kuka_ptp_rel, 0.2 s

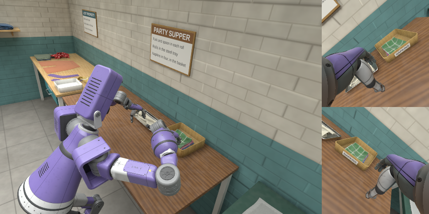R joints 133 63 -85 129 66 -77 62, 503 -179 201, 10 1 -100, 99 11 10, 80, tips 15 -1 125, 21 94 126, 4 94 125, -12 95 122. L joints 115 59 -64 129 62 -87 61, 502 170 202, 10 -2 -100, -99 9 -10, 80, tips 15 1 124, 21 -94 125, 4 -94 125, -12 -95 121. Torso joints 341. Base. Camera -144 -844 937, 57 68 -46, 79 -61 7

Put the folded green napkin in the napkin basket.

R: PTP_REL {A1 -0.04, A2 0.03, A3 -0.02, A4 -0.09, A5 0.00, A6 0.08, A7 -0.09}
R: GRIP(79.2)
L: PTP_REL {A1 0.01, A2 -0.11, A3 -0.04, A4 -0.09, A5 -0.04, A6 -0.03, A7 0.00}
SET_base({forward -54.0, left -0.5, turn_left 0.05})
